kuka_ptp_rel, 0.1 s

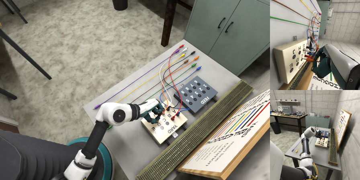R joints 10 16 94 -30 -63 -12, 491 -466 107, -1 -79 -61, 100 0 -1, 0, tips 17 37 106, 20 51 107, 7 45 62, -10 43 56, -22 41 51. Torso joints 428. Base. Camera 292 -471 694, 40 25 -88, 45 -89 -5

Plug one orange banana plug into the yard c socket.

PTP_REL {A1 0.71, A2 0.01, A3 -5.04, A4 -8.30, A5 1.91, A6 7.98}
